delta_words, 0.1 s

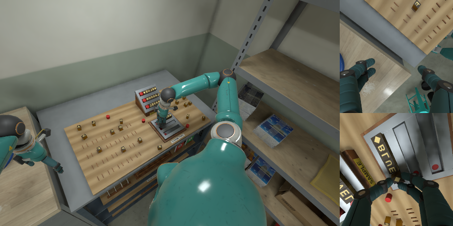R 37 748 599, -10 99 13, 28 16 -95, 12, tips 0 -15 145, 12 18 147, -12 10 145. L -373 625 241, 0 100 0, 96 0 -29, 93, tips 0 56 145, 12 -54 147, -12 -54 147. Base. Camera 1657, 10 75 66, 99 -14 0

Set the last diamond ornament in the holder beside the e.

R right 2 down 4 tipnear 1 tipright 1 close 12t500506498i500490497m500499500 L right 0 open 1t500500500i500499500m500499500 B500500500
